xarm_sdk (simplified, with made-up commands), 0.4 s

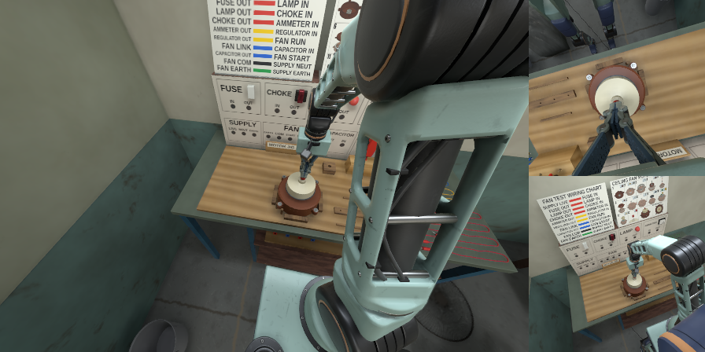R 443 82 210, 1 0 -100, -1 100 0, 0. Base. Camera -8 149 722, 62 12 -78, 19 -98 0
arm.set_servo_cartesian([443.0, 81.8, 209.7, -179.8, 0.3, -179.7])
arm.set_gripper_position(0)
base.move(0.0, 0.0, 0.0)

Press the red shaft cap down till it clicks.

arm.set_servo_cartesian([441.1, 81.5, 189.5, -179.7, -0.2, -179.7])
arm.set_gripper_position(4)
base.move(-0.1, 0.2, 0.0)
